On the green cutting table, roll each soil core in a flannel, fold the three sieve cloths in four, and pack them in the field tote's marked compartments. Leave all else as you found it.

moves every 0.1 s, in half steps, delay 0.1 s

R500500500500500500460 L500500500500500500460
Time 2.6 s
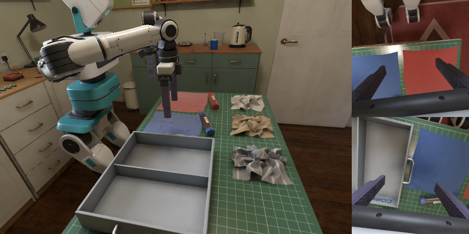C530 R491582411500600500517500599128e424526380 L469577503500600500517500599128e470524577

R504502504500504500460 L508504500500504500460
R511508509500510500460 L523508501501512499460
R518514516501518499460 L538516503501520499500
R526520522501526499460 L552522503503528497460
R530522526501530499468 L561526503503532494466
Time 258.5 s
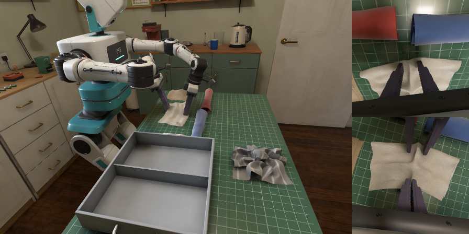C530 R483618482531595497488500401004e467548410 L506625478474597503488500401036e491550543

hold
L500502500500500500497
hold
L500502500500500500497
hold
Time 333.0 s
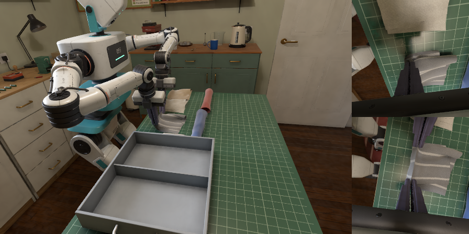C530 R470617443505596526598500480004e422555364 L476617468495597474598500479002e492538558

R479518501 L480518505
R486512500 L486514505
R492508500
R499504499 L497506503
hold
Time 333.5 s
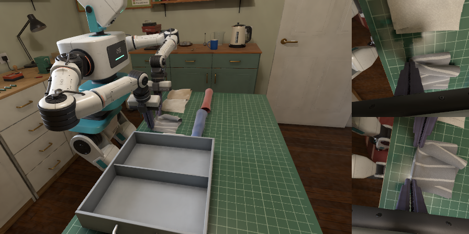C530 R464622444505596526598500480004e419557363 L471622469495596474598499479002e492539557

hold
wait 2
R494502500497500500526 L494506503503502500528
R487504501 L487508504
R484504504500500500500 L484508507
R483504505e494494497 L484508507e502496496
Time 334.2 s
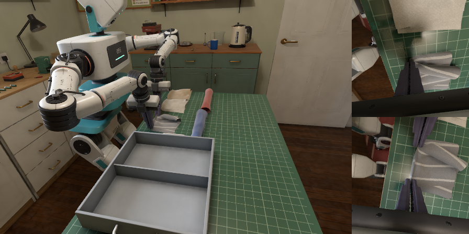C530 R463623444505597525598500480004e419557363 L469622469495597475598499478002e492539556

R483502505 L481504504e500492497
R480500505 L479502504
R480500505 L480502505
R480500505 L480500505
R480500505 L481500504
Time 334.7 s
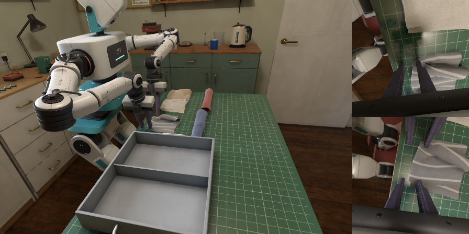C530 R457623445505596526598500480030e417556362 L464623471495597475598500478030e492539556

R483500505 L484500504
R487496504 L487496504
R489490502 L489490502
R497472500 L496472501
R509456497 L507456499
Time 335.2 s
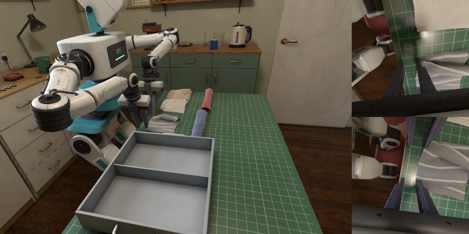C530 R453622446505596526598500480030e415556362 L460622472495597475598499478030e492538555

R520446495 L521446494
R530448494 L530448491
R521468496 L520468495
R507490499
hold
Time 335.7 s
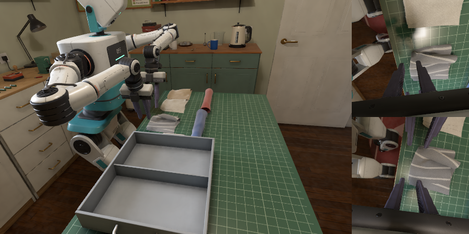C530 R458610445505596526598500480030e418552362 L464610470495597475598500478030e491532557

L500500500
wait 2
R514504500499502501500 L507494519
R531508504499504501500 L514484539e496488548
R548512507497506500500 L522476559499502501500e489486570
R559516507497508500500 L528470573500504500500
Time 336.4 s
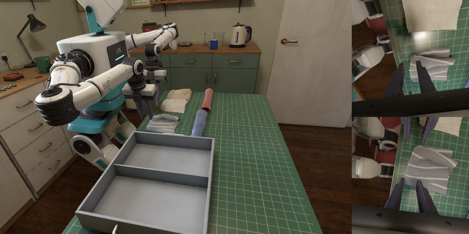C530 R460610445505597525598501479030e421552363 L465609473495597475598500478030e490531562

R562518508496508501500 L529468580
R562520508496510501500e549506526 L529468580
R556524510497510500500e543506525 L529472574
R549530511497510497500e535510522 L528476570
R538530511499508499500 L525480562
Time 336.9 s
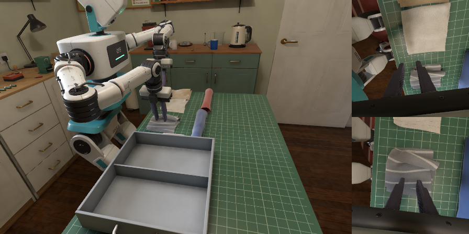C530 R478616448505598521595501470030e434555370 L474600496495597475597499476030e483530587

R529526508499506499500 L522482553
R517520506499504499500 L517488539
R507512507 L512492527
R505508511 L511494523
R507506516 L511494520500502500500
